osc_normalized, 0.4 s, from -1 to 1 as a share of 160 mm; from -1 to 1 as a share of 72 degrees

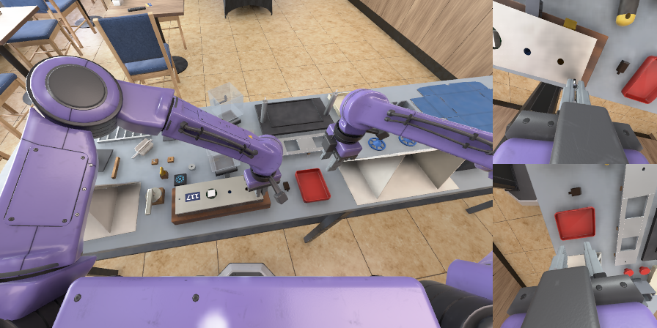R 447 -254 185, 0 0 -100, 98 19 0, 34. L 385 -44 105, 0 1 -100, 30 -95 -1, 8. Base. Head 0 57. Camera 120 0 682, 54 0 -84, 0 -100 0

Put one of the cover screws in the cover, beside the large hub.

[0.000, 0.000, 0.000, 0.000, 0.000, 0.000, 0.28, -0.009, -0.001, -0.071, -0.007, 0.000, 0.000, 1.00, 0.000, 0.000, 0.000, 0.000, 0.000]
